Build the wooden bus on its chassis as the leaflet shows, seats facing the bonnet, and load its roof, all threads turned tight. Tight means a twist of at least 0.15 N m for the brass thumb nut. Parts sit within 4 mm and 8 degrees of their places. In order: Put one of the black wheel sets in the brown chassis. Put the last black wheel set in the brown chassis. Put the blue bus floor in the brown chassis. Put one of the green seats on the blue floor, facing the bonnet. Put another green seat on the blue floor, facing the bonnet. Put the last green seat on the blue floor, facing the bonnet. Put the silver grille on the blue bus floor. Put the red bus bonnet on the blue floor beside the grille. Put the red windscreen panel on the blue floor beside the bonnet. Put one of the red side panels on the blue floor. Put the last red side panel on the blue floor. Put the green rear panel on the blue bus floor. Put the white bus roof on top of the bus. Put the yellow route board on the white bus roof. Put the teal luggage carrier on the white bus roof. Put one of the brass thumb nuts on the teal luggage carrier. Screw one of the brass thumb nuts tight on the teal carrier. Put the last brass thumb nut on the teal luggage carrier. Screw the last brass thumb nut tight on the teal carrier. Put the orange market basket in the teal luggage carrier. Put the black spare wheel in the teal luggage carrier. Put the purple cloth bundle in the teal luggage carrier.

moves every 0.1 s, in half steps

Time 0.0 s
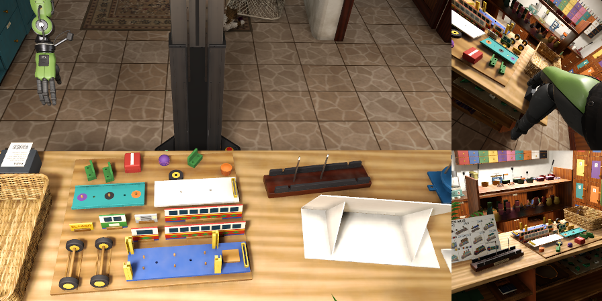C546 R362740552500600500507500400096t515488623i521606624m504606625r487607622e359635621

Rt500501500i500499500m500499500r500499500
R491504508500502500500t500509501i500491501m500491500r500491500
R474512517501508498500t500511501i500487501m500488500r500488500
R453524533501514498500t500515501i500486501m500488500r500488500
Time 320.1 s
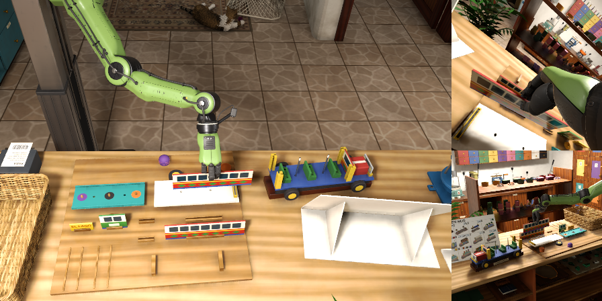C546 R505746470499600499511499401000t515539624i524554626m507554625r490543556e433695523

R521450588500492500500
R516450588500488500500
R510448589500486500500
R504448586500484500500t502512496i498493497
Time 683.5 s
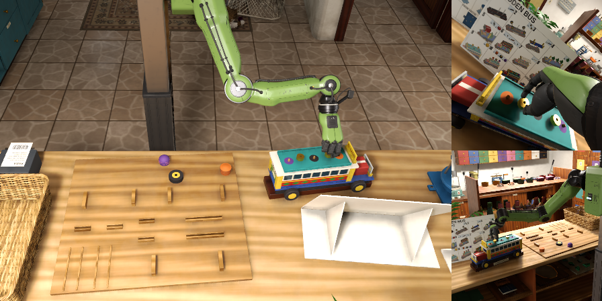C546 R600751500500600499511499401006t507533625i522563625m506544570r490542562e523712529

Ri495490496
Rt510512496
Ri497489497
Rt502499500i499502500
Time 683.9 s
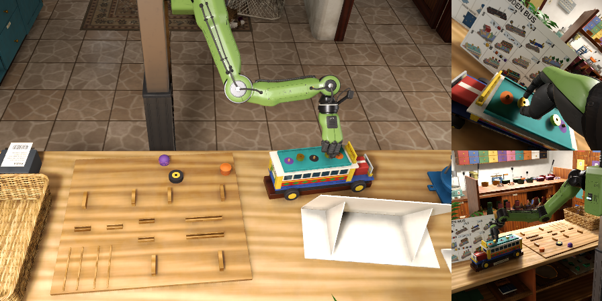C546 R600751499500600499511499401009t513530625i517565625m506544570r490542562e523712529

Rt500496500i500505500
Rt498496500i502504500
Rt494499500i505502500
Rt490503500i509498500
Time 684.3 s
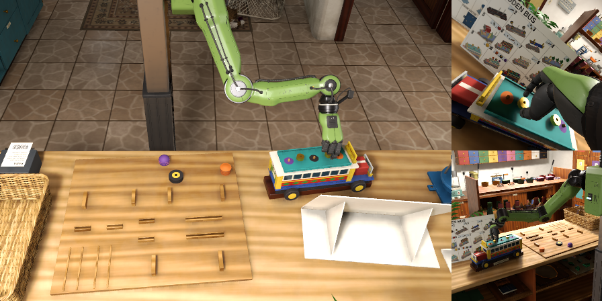C546 R600751500500600499511499401015t510527625i521569625m506544570r490542562e523712529

Rt488506500i511495500
Rt492507500i508493500
Rt499508499i502492499
Rt507511499i496489498
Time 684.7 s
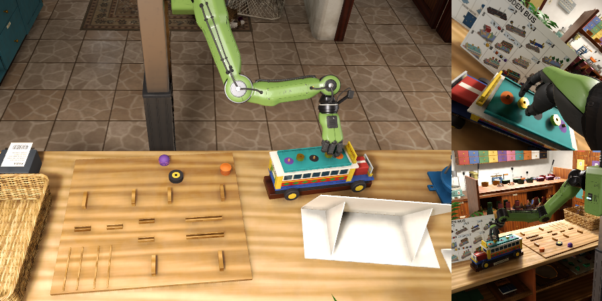C546 R600751500500600499511499401002t501535625i530560625m506544570r490542562e523712529

Rt510513498i493488496
Rt511508499i495491497
hold
Ri496492497
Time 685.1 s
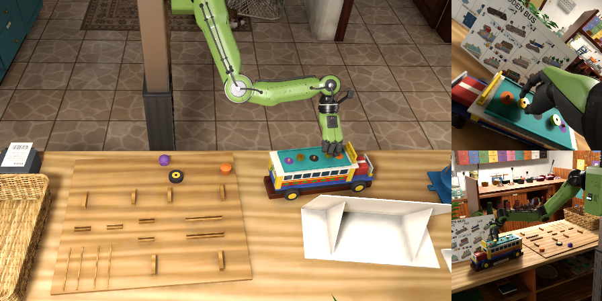C546 R600751500500600499511499401001t504536625i527560625m506544570r490542562e523712529

hold
hold
Rt509509499
hold
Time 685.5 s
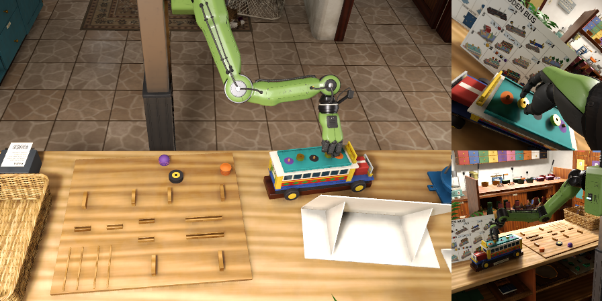C546 R600751500500600499511499401003t504535625i526561625m506544570r490542562e523712529

hold
Rt509509498
Rt506511498i497490497
Rt502504499i499496498
Rt497498500i502502500
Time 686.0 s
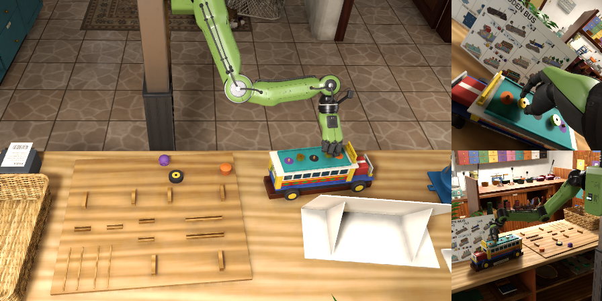C546 R600751500500600499511499401003t504535625i526561625m506544570r490542562e523712529

Rt498496500i503504500
Rt501495500i499505500
Rt507494500i493506500
Rt512495500i489505500
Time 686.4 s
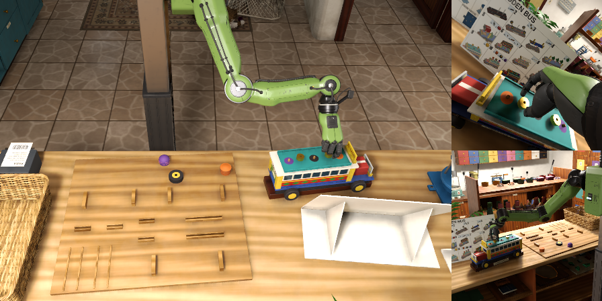C546 R600751500500600499511499401011t505530625i525567625m506544570r490542562e523712529

Rt511496500i489503500
Rt499500500i500499500m500500501
Rt501498499i497499500m500499504r500498503
Rt501498499m500499505r500498504
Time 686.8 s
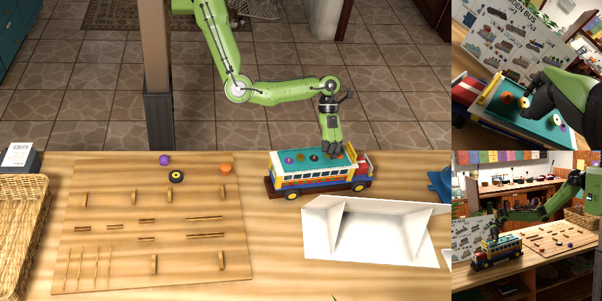C546 R600751500500600499511499401014t511527625i519568625m506544571r490542563e523712529

Rt504507499
Rt502505500i499497500
Ri500496500
Rt500498500i500496500
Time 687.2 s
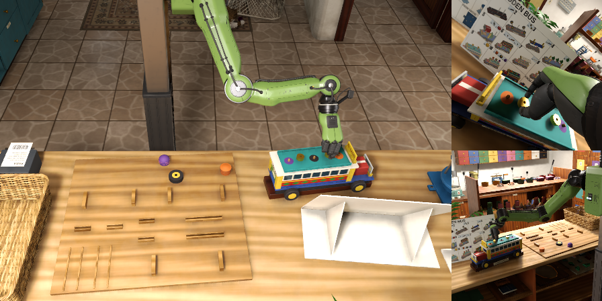C546 R600751500500600499511499401011t515529624i515567625m506543574r490540566e523712529

Rt500501500i500499500
Rt501506499i501495499m500500499r500500499
Rt501511498i501491498m500500497r500500497
Rt501512497i501489497
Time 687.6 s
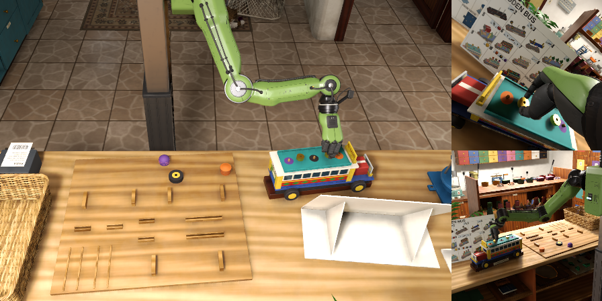C546 R600751500500600499511499401010t515530624i515566625m506543573r490540565e523712529

Rm500500497r500500497
Rt501512497i502488497m500500497r500500497
Rm500500497
Ri502489497m500500497r500500497
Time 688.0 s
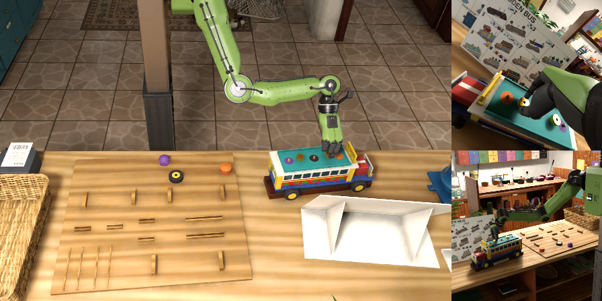C546 R600751500500600499511499401009t515531624i515565625m507543569r490540561e523712529

hold
Rm500500497r500501497
hold
Rm500500497r500501498
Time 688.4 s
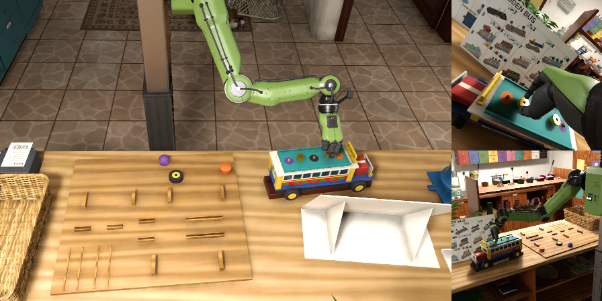C546 R600751500500600499511499401009t515531625i515565625m507543566r490541558e523712529

hold
hold
Rm500501498r500501499
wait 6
R500502500
hold
hold
Rt501511497m500500501r500500501
Rt500500499i500500499m500500502
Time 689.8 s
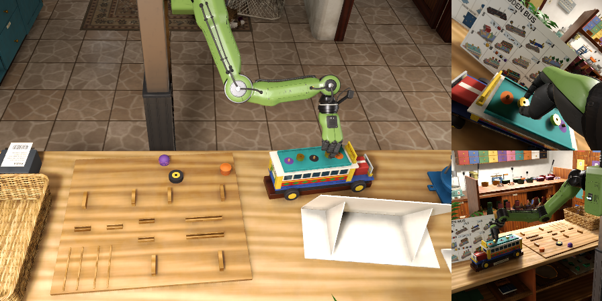C546 R600751500500600499511499401009t515530625i515565625m507544563r490542556e523712529

Rt499495500i500505500m500500503r500499502
Rt496496500i504504500r500499502
Rt490499500i509501500m500500502r500499503
Rt486505500i513495500m500500502
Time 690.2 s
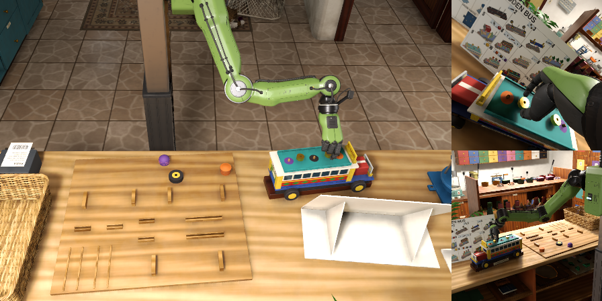C546 R600751500500600499511499401015t511527624i520569625m507544566r490541559e523712529

Rt487507500i512493500r500500502
Rt494509500i506492500m500500502
Rt504511500i499490499r500500501
Rt510513499i494488497
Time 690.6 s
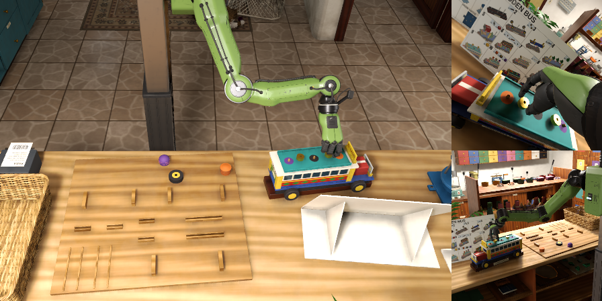C546 R600751500500600499511499401000t501537625i530560625m507544568r490541561e523712529

Rt512508499i494490497r500500501
Ri494491497m500500501
Rt511507499
Rt511508498i494491496
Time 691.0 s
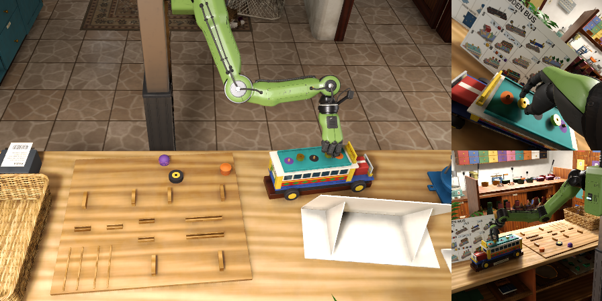C546 R600751499500600499511499401003t503535625i527561626m507544569r490541561e523712529

Rt512509497i494491496
Rt513509497i493491496
Rt513511496i494490496
Rt512512496i494489496
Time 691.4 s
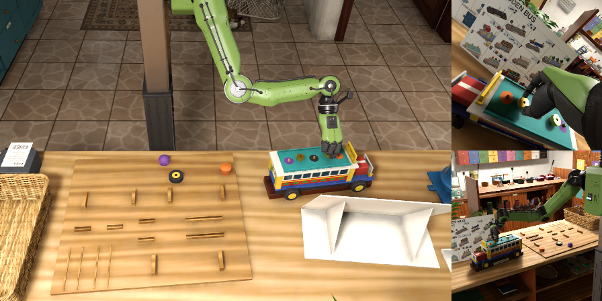C546 R600752499500600499511499401008t510531625i519564626m507544569r490541561e523712529

Rt511513496r500500501
Rt505500500i497500500
Rt503498500i499503500
Rt502496500i499505500
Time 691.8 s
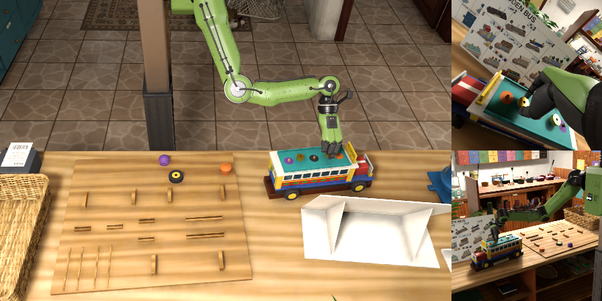C546 R600751499500600499511499401012t515528625i515567625m507544569r490541562e523712529

Rt500497500i501504500
Rt493499500i507501500
Rt487503500i513497500
Rt485507500i515493500
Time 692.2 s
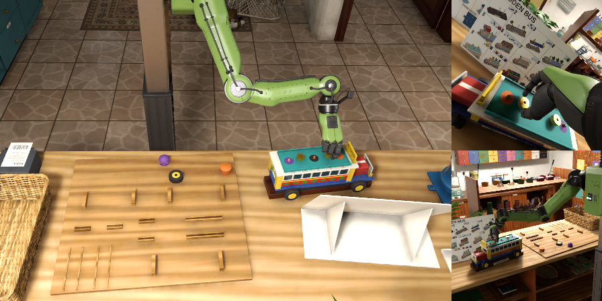C546 R600751500500600499511499401014t506528625i524568626m507544569r490541562e523712529

Rt490509500i509492500
R500500500t499510499i501491499
Rt507512498i495488497
Rt510512498i493487496
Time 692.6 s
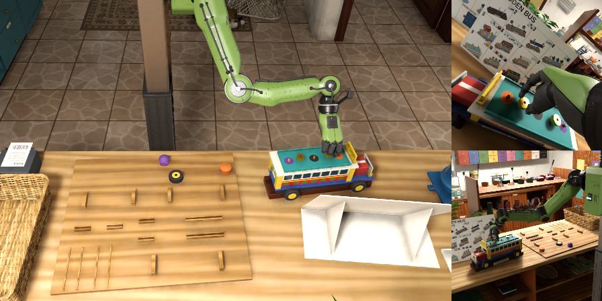C546 R600751500500600499511499401000t501537625i529560625m507544569r490541562e523712529

Rt511507499i495491497
Rt511507500i495492497
Rt512507499i495492497
Rt512508498i494492496
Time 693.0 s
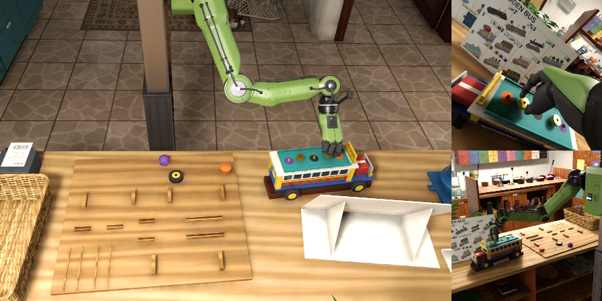C546 R600751499500600499511499401003t504535625i526561626m507544569r490541562e523712529

Rt513509497i493491496
Rt513509497i493490496
Rt513511496i493489496
Rt513512496
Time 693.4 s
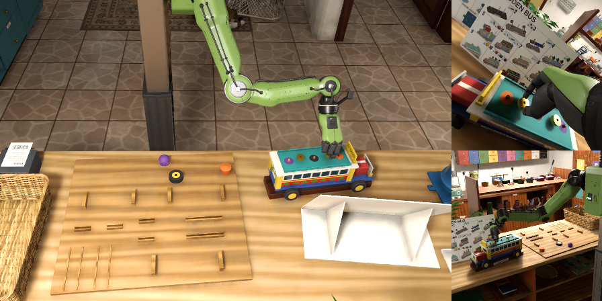C546 R600752499500600499511499401007t508532624i517563625m507544569r490541562e523712529

Ri498489497
Rt508497500i499503500
Rt507494500i499506500
Ri499506500
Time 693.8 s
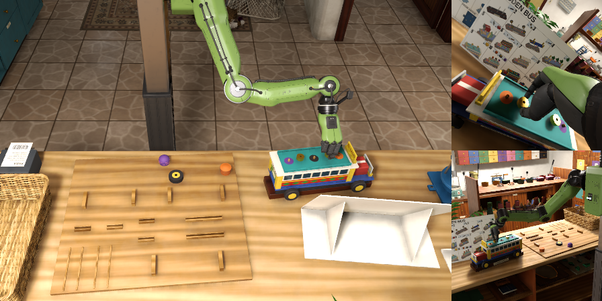C546 R600751499500600499511499401013t514528624i515567625m507544569r490541562e523712529

Rt499498500i504504500
Rt489501500i510499500
Rt484505500i514494500
Rt486508500i512492500
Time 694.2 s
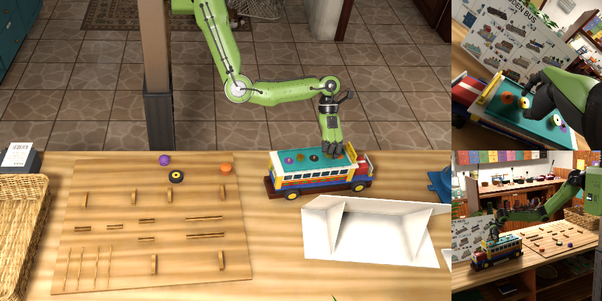C546 R600751499500600499511499401011t503529624i527566625m507544569r490541562e523712529

Rt495509500i505492499
Rt505512500i498490498
Rt510513499i493488497
Rt511508500i494491498
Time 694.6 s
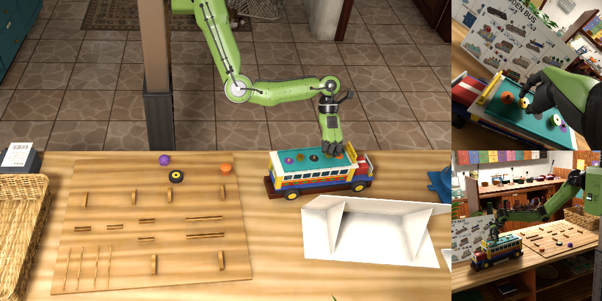C546 R600751500500600499511499401000t501537625i529559625m507544569r490541562e523712529

hold
Rt511507499i495492497
Rt512507498i495492497
Rt513507497i494492496
